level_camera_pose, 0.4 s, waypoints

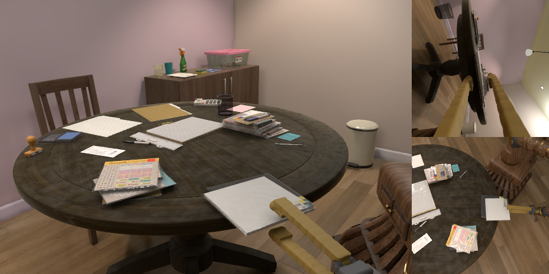R 151 411 602, -39 0 92, 0 -100 0, 50. Camera 1131, -1 33 94, 100 3 0
R538603401461500592500400500050

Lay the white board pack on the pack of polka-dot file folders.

R538603400461500592500400500010
